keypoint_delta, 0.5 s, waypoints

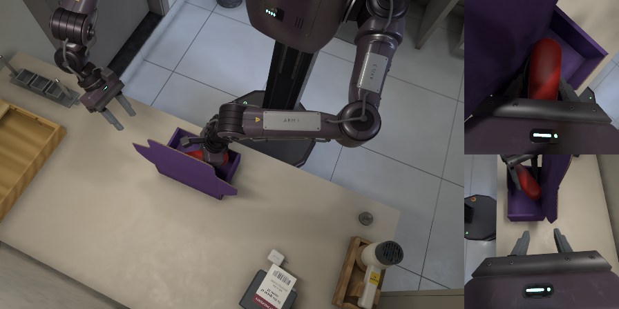R -283 833 468, 45 80 -39, -41 -21 -89, 50. L -65 956 393, -30 95 -4, -15 0 99, 69. Base. Camera 1048, 2 92 40, 100 -3 0

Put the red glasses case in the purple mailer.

R500500500 L499563500500500510503501490 B500500500
